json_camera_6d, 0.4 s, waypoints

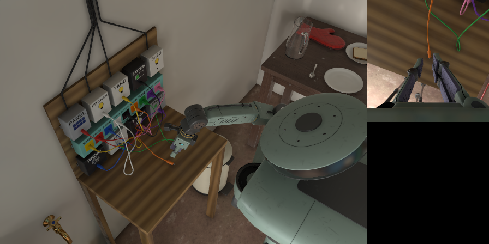R -33 115 1383, -31 54 78, 28 -73 62, 23. Base. Camera 1250, 0 -64 -77
{"arm": {"position": [-0.033, 0.115, 1.383], "rotation": [-0.907, -0.414, -0.079, 0.281, -0.734, 0.619], "gripper": 0.023}, "base": [0.000, 0.000, 0.000]}

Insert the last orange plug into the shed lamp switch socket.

{"arm": {"position": [-0.060, 0.159, 1.459], "rotation": [-0.881, -0.413, -0.231, 0.181, -0.744, 0.643], "gripper": 0.023}, "base": [0.000, 0.000, 0.000]}
